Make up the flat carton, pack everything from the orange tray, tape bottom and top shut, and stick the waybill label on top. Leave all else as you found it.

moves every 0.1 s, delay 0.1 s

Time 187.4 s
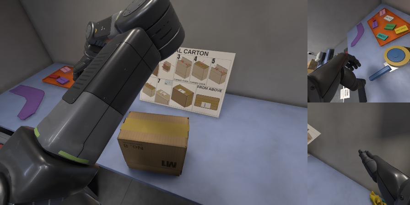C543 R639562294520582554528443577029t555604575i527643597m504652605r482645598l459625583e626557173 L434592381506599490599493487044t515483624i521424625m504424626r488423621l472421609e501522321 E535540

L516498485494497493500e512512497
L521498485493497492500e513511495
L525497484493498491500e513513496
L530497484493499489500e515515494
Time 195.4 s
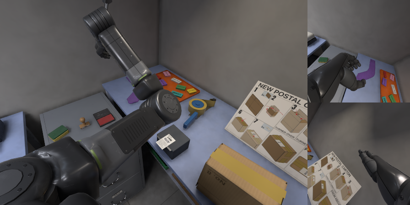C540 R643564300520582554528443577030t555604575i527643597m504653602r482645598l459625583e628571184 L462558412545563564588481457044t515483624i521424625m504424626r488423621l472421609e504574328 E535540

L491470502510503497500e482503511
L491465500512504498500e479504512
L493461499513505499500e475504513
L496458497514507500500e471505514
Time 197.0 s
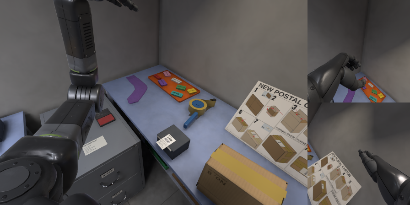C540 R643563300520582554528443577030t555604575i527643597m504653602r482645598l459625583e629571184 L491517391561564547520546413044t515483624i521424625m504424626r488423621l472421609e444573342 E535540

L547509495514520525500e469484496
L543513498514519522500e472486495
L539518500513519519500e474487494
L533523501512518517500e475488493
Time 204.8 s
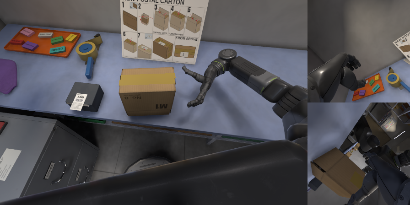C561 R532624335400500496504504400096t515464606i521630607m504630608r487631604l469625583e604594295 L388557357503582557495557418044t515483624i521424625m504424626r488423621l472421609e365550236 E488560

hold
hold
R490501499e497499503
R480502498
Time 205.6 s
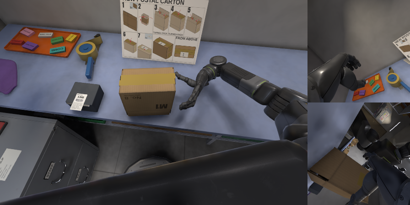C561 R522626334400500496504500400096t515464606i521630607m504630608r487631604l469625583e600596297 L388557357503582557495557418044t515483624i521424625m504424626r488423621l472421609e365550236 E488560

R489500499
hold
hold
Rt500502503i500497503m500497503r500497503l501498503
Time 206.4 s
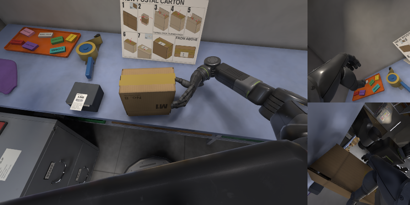C561 R519626334400500496504500400096t515474615i521618617m504618618r487619614l471616594e598597298 L388557357503582557495557418044t515483624i521424625m504424626r488423621l472421609e365550236 E488560

Rt500505503i500488507m500487507r500488507l500489509
R500499499t500504502i500487506m500488504r500488505l500490507
Rt500504502m500495502r500490502l500492505
Rt500498499i501500500m500501500r500496501l501496502
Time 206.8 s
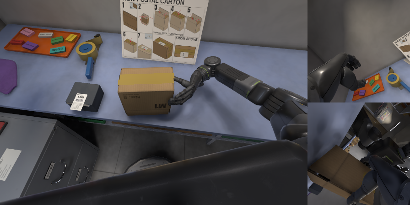C561 R519626334400500496504500400096t515478618i521606624m504605625r488604621l472602603e598597298 L388557357503582557495557418044t515483624i521424625m504424626r488423621l472421609e365550236 E488560

Rt500506502i500497501m500499501r500498501
Rt500518505i500490503m500495501r500496501
Rt501526507i499483504m500491501r500495501
Ri499482504r500494501
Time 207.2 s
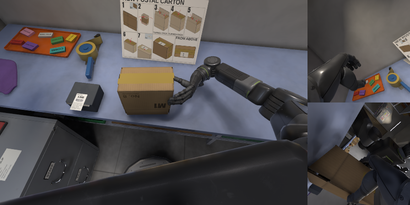C561 R519626334400500496504501400096t516484620i521607624m504605625r487605621l472601604e598597298 L388557357503582557495557418044t515483624i521424625m504424626r488423621l472421609e365550236 E488560

Rt500524504i499478505m500487501r500492502l500498501
hold
Rt500523504
Ri500477505
hold
R501495499501500500500
R502487498504500500500
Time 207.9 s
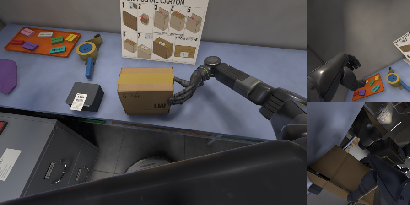C561 R519626334400500496504501400096t516484621i521607624m504605626r487605622l472599605e599597298 L388557357503582557495557418044t515483624i521424625m504424626r488423621l472421609e365550236 E488560

R503480497511499501500t497522504r501493501
R504481496521499502500
R506484495528499502500
R507487494532500502500t495522504m500489501
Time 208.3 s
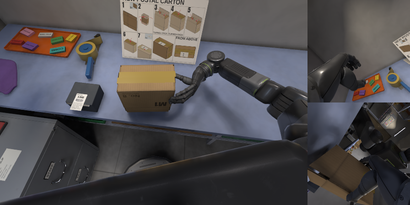C561 R520619332400500495504527404096t518483620i521606624m504604626r488604622l472599605e606592295 L388557357503582557495557418044t515483624i521424625m504424626r488423621l472421609e365550236 E488560

R508490494533500502500
R509494495533499502500
R509497496533499502500t495522504
R510499497533499503500
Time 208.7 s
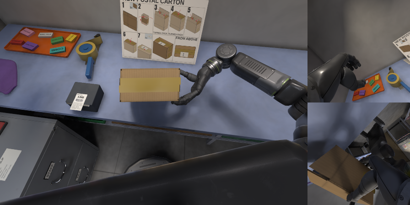C561 R523617331400500495504567426096t516483620i521606624m504604626r488604622l472599605e615586289 L388557357503582557495557418044t515483624i521424625m504424626r488423621l472421609e365550236 E488560

R510501497533499503500
R511503498533499502500
R512504498533499502500
R512505499533499503500t496521504r501492502
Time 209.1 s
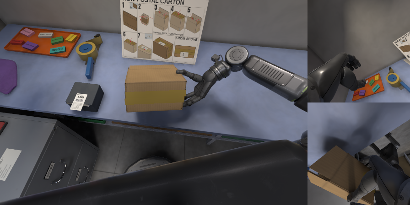C561 R527618330400500494503591459096t515483620i521606624m504604626r488604622l472599605e623581281 L388557357503582557495557418044t515483624i521424625m504424626r488423621l472421609e365550236 E488560

R512505499533499503500
R513505500533499503500
R514506500533499503500e515480481
R514506500533499503500
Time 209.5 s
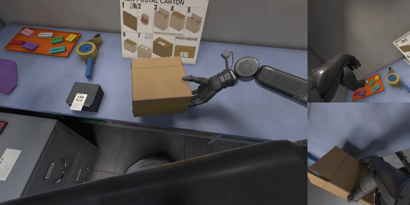C561 R532620330400500492499600505096t515483620i521606624m504604626r488604622l472599605e629574273 L388557357503582557495557418044t515483624i521424625m504424626r488423621l472421609e365550236 E488560

R514506501533499503500
R514506501533499504500
R514507501534499504500
R514508502534499503500t497520504i499477505m501488501r500493502
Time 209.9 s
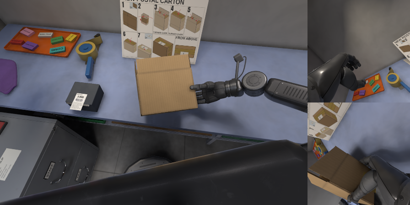C561 R537623330401499490494587549096t514483620i522606624m504604626r488604622l472599605e632572265 L388556357503582557495557418044t515483624i521424625m504424626r488423621l472421609e365550236 E488560

R513508502533499503500
R513508502533499504500
R512508501533499504500
R511509501534500504500t499520504
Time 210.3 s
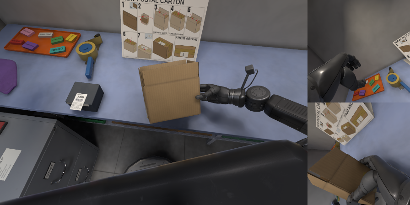C561 R542626331401500488490555583096t514483620i522606624m505604626r488604622l472599605e626590249 L388556357503582557495557418044t515483624i521424625m504424626r488423621l472421609e365550236 E488560

R510509501533500504500
R509510502532499505500
R506511502527499504500
R503514502518499503500
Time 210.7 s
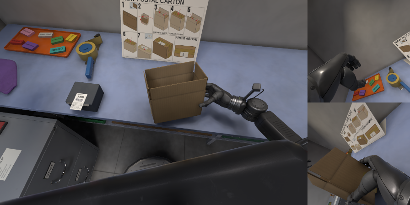C561 R547630331401500487488512598096t514483620i522606624m505604626r488604622l472599605e609610240 L388556357503582557495557418044t515483624i521424625m504424626r488423621l472421609e365550236 E488560

R502513501509500501500t499519504
R501507501504500501500
hold
R500499500
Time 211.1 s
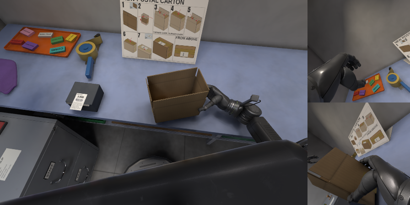C561 R547634331401500487487499599096t515482620i522605624m505604626r488604622l472599605e604614240 L388556357503582557495557418044t515483624i521424625m504424626r488423621l472421609e365550236 E488560

R500499500499500500500
Rt500519504m500489501
hold
hold
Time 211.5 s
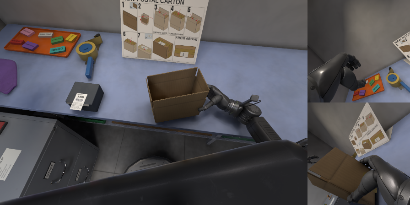C561 R547634331401500487487500599096t516482620i521605624m504604626r488604622l472599605e605614240 L388556357503582557495557418044t515483624i521424625m504424626r488423621l472421609e365550236 E488560

hold
R501500501
hold
R500500501t498518504r500494501
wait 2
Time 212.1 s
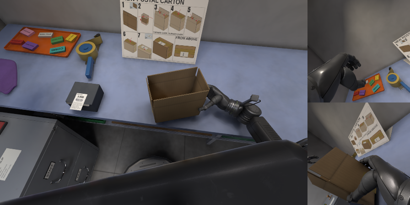C561 R547634332401500487487500599096t516482620i521605624m504603626r487604622l472599605e605614241 L388556357503582557495557418044t515483624i521424625m504424626r488423621l472421609e365550236 E488560

hold
R500503500
R500507500
R500509500
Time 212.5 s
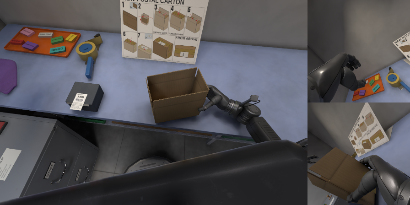C561 R547636332401500487487500599096t516482620i521605624m504603626r487603622l472599605e604614241 L388556357503582557495557418044t515483624i521424625m504424626r488423621l472421609e365550236 E488560

R501509501t499515504i499483504m501492501r500495501
Rt499505501i500494501m500497500r500499500e500499503
R500502500t500499500i500501500m500501500r500501500l500501500
Rt500499499i500501500m500501500r500501500l500502499
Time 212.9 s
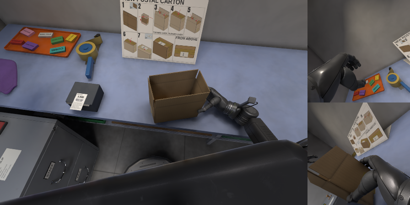C561 R547638332401500487487500599096t516481620i521606624m504605626r487604622l472600605e603615242 L388556357503582557495557418044t515483624i521424625m504424626r488423621l472421609e365550236 E488560

Rt500498498i500501499m500502499r500502500l500502499
Rt500498498i500501499r500502499l500502499
Rt500496498i500507496m500507496r500507496l500507496
Rt500491494i500517488m500513492r500511493l499515489
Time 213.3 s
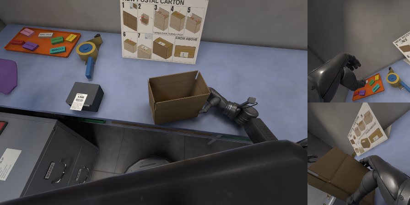C561 R547638332401500487487500599096t516477617i521607624m504608624r487608621l472603603e603615242 L388557357503582557495557418044t515483624i521424625m504424626r488423621l472421609e365550236 E488560

Rt499490493i500517488m500513492l499513490
Rt499496497i500509493r500509494
Rt500503501i500501499l499506495
Rr500504498l499505495
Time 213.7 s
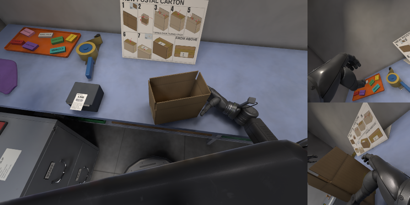C561 R547638332401500487487500599096t515470613i521622614m504621616r487620613l472614595e603615242 L388557357503582557495557418044t515483624i521424625m504424626r488423621l472421609e365550236 E488560

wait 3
Rl500503497 Lt500501501i500499501
Lt500507501i501491501m500495500r500506498l500502500
Lt500517501i502481501m501485501r501522488l503516497
Lt500524499i502479499m501477500r502533468l506535482
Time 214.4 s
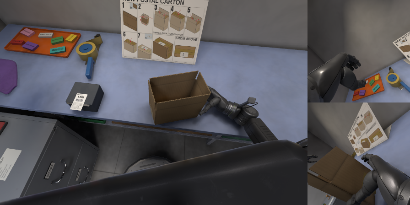C561 R547638332401500487487500599096t514473614i521621614m504621616r487622612l472616593e603615242 L388557357503582557495557418061t515491625i522413627m504417626r488433617l473427609e365550236 E488560

Lt500522497i502482497m502477499r502527454l506536460
Li501489498m501485499r502513464l504519460
Lt500505499l501504475
Lr500500496
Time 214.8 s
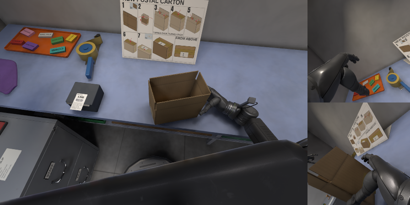C561 R547638332401500487487500599096t514473614i521621614m504621616r487622612l472616593e603615242 L388557357503582557495557418096t515512623i524395624m506395626r490461572l479461567e365550236 E488560

Lr500500498
Lr500500498l500500498
R508498502 L492503491498496499500t500495501i500509501m500506499r500499496l500499496
R522494504 L477509473492487496500t500490501i500515501m500511499
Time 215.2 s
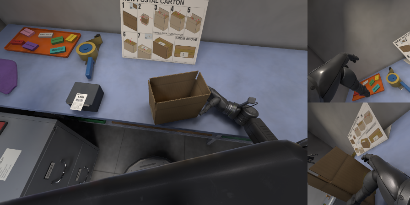C561 R547638332401500487487500599096t514473614i521621614m504621616r487622612l472616593e604615242 L387557356503582557496557418096t515512623i524395624m506394626r490461568l479461562e365550235 E488560

R534487505 L465514458488481494500t500489501i500514501m500512500l500500498
R538479505 L461515452487478494500t500487500i500512500m500513500
R539469505501499499500 L460516452486478494500t500488500i500505500m500513501
R538459507503498498500e520482503 L460517453486478494500t500490500i500504500m500505500
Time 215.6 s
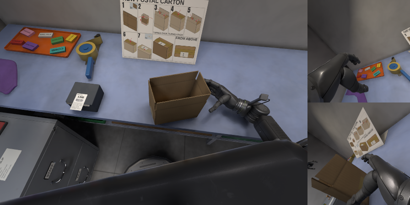C561 R562630334401500487487500599096t514473614i521621614m504621616r487622612l472616593e610610243 L371564337496591541526541412066t515494624i524414625m506413625r490460566l479461559e364548221 E488560

R534450509506496494500e521480506 L460518454486478493500t500495500i500504500m500505500
R526444510511493490500e523476512 L460518455486478493500t500497500i500503500m500502500
R518439511516490485500e526470519 L459517455485478494500t501487499i500507500m500508499r500500498l500500498
R511434512520488482500e526466526 L459517454485478494500t500497500i500502500m500502500r499500500l501500500
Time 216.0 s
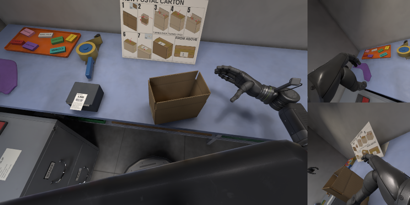C561 R573612336403513481480491597096t514473614i521621614m504621616r487622612l472616593e619600248 L357570320495597524552523418056t515489624i524417625m506417625r490460566l479461559e365547210 E488560

R507433513522487480500e524463530 L459518455486478494500t500503500i500499500m500499500r500500501l500500501
R505432512523486479500e522459533 L459518455486478494500
R504431512524486479500e519455534 L467514464488482495500
R503431511524486478500e517448534 L483507481
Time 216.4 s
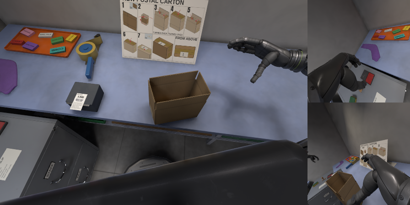C561 R577586341416547473457471585096t514473614i521621614m504621616r487622612l472616593e629583260 L340577301499600504576503435055t515488624i524418626m506418625r490460566l478461560e367546205 E488560

R503441510521488481500
R503458507515491486500
R502471505510494491500 L500499502
R501476504508495493500
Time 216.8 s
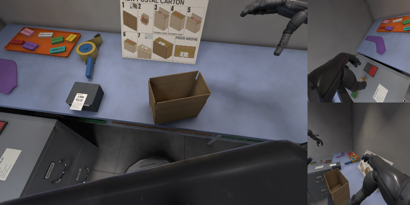C561 R579565344435573477436464567096t514473614i521621614m504621616r487622612l472616593e633566269 L338578298500600501578500438056t515489624i524418626m506418625r490460566l478461560e367546205 E488560

R500477504508495493500
R501477504508495493500e503465505
R502479504507496494500e501474506
R502482503506497495500e499489508
